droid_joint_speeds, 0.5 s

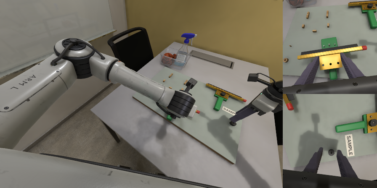R joints 85 74 -91 102 -93 83 -14, 436 -406 88, 3 1 -100, 67 -74 1, 46. L joints 90 -1 -105 102 -130 75 93, 454 -114 88, 55 -18 -81, -34 -94 -2, 69. Torso joints 309. Base. Camera 146 12 523, 63 10 -77, 16 -99 0

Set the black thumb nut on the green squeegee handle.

[0.00, 0.00, 0.00, -0.07, 0.02, 0.05, -0.16, 0.64, 0.00, -0.01, 0.00, 0.00, 0.00, 0.00, 0.00, 0.54, 0.000, 0.000, 0.000, 0.000]
